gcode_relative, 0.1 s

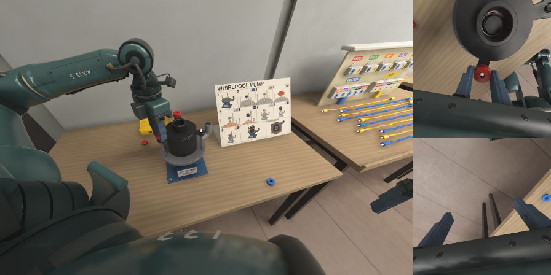R 383 -279 206, 0 0 -100, 0 100 0, 110. L 322 325 233, -1 0 -100, -26 -97 0, 29. Base. Head 29 41. Camera 103 41 505, 66 36 -66, 48 -88 0

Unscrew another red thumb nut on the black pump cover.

T2 G91 G1 X0.0 Y0.0 Z0.0 A-0.1 B-0.1 C13.0 S15.6
